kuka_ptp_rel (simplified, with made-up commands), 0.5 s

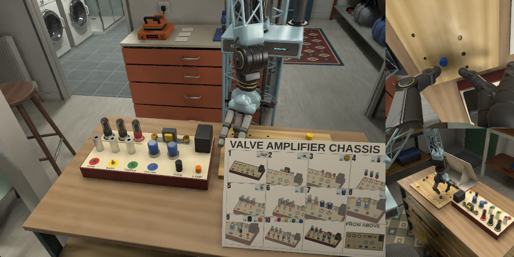R joints 6 36 17 126 -36 20 52, 577 53 93, 5 -1 -100, 98 -19 5, 41, tips 0 -33 175, 30 124 157, 0 31 178, -30 124 157. Torso joints 559. Base. Camera 1363 160 708, -74 -29 -61, -33 94 -5

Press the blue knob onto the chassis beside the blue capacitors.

PTP_REL {A1 -3.91, A2 1.68, A3 -3.82, A4 1.43, A5 -0.53, A6 -4.25, A7 1.40}
GRIP(41.3)
